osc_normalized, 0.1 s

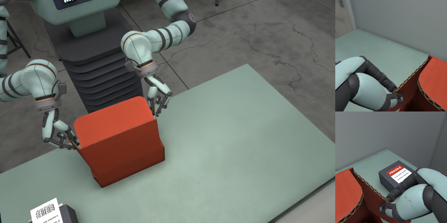R 516 -220 214, 52 44 -73, 46 -86 -19, 0, tips 14 34 104, 14 45 105, 6 38 53. L 537 29 214, 44 -52 -73, -61 -77 19, 0, tips 13 -32 104, 14 -43 105, 6 -38 54. Base. Camera 916 -137 800, -51 28 -82, 50 86 -2

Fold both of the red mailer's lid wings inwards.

[-0.014, 0.037, -0.007, 0.022, -0.017, -0.124, 1.00, 0.000, 0.000, 0.000, 0.000, 0.000, 0.000, 0.000, 0.000, 0.000, -0.018, -0.038, -0.010, -0.031, -0.012, 0.130, 1.00, 0.000, 0.000, 0.000, 0.000, 0.000, 0.000, 0.000, 0.000, 0.000, 0.000, 0.000, 0.000]
